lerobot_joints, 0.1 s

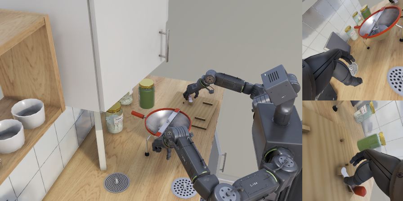R joints -31 64 42 96 72 -58 -35, 417 -598 66, 10 -33 -94, 96 29 0, 42, tips 12 11 105, 20 66 105, 5 66 106, -9 34 55, -18 33 50. L joints 97 45 -79 104 89 -68 16, 533 98 242, 1 0 -100, -71 71 0, 50, tips 13 -8 105, 20 -70 105, 5 -71 105, -9 -34 56, -18 -33 50. Torso joints 867. Base. Camera 458 1158 1268, 10 -81 -58, -99 -12 0
{"right_j1.pos": -30.7, "right_j2.pos": 64.4, "right_j3.pos": 41.6, "right_j4.pos": 95.9, "right_j5.pos": 71.6, "right_j6.pos": -58.4, "right_j7.pos": -35.3, "right_grip.pos": 52, "right_thumb_x.pos": 12.3, "right_thumb_y.pos": 11.3, "right_thumb_z.pos": 104.5, "right_index_x.pos": 19.6, "right_index_y.pos": 65.7, "right_index_z.pos": 105.4, "right_middle_x.pos": 4.8, "right_middle_y.pos": 66.1, "right_middle_z.pos": 105.6, "right_ring_x.pos": -8.5, "right_ring_y.pos": 33.6, "right_ring_z.pos": 55.4, "right_little_x.pos": -17.6, "right_little_y.pos": 32.9, "right_little_z.pos": 49.8, "left_j1.pos": 97.2, "left_j2.pos": 44.9, "left_j3.pos": -79.3, "left_j4.pos": 103.7, "left_j5.pos": 88.6, "left_j6.pos": -68.1, "left_j7.pos": 16.1, "left_grip.pos": 62, "left_thumb_x.pos": 12.7, "left_thumb_y.pos": -7.6, "left_thumb_z.pos": 104.5, "left_index_x.pos": 20.2, "left_index_y.pos": -70.2, "left_index_z.pos": 105.1, "left_middle_x.pos": 5.1, "left_middle_y.pos": -70.6, "left_middle_z.pos": 105.4, "left_ring_x.pos": -8.6, "left_ring_y.pos": -33.5, "left_ring_z.pos": 55.7, "left_little_x.pos": -18.2, "left_little_y.pos": -32.5, "left_little_z.pos": 50.2, "t1.pos": 866.5, "forward.pos": 0.0, "left.pos": 0.0, "turn_left.pos": 0.0}

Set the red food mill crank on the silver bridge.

{"right_j1.pos": -30.2, "right_j2.pos": 63.1, "right_j3.pos": 38.2, "right_j4.pos": 94.7, "right_j5.pos": 70.7, "right_j6.pos": -55.0, "right_j7.pos": -36.3, "right_grip.pos": 41, "right_thumb_x.pos": 12.3, "right_thumb_y.pos": 15.3, "right_thumb_z.pos": 104.5, "right_index_x.pos": 19.6, "right_index_y.pos": 60.7, "right_index_z.pos": 105.4, "right_middle_x.pos": 4.8, "right_middle_y.pos": 60.1, "right_middle_z.pos": 105.6, "right_ring_x.pos": -8.6, "right_ring_y.pos": 33.6, "right_ring_z.pos": 55.0, "right_little_x.pos": -17.4, "right_little_y.pos": 32.9, "right_little_z.pos": 49.9, "left_j1.pos": 97.2, "left_j2.pos": 44.9, "left_j3.pos": -79.3, "left_j4.pos": 103.7, "left_j5.pos": 88.6, "left_j6.pos": -68.1, "left_j7.pos": 16.1, "left_grip.pos": 62, "left_thumb_x.pos": 12.8, "left_thumb_y.pos": -7.3, "left_thumb_z.pos": 104.5, "left_index_x.pos": 20.1, "left_index_y.pos": -70.3, "left_index_z.pos": 104.9, "left_middle_x.pos": 5.1, "left_middle_y.pos": -70.7, "left_middle_z.pos": 105.3, "left_ring_x.pos": -8.7, "left_ring_y.pos": -33.6, "left_ring_z.pos": 55.6, "left_little_x.pos": -17.8, "left_little_y.pos": -33.0, "left_little_z.pos": 49.8, "t1.pos": 866.6, "forward.pos": 0.1, "left.pos": 0.1, "turn_left.pos": 0.0}
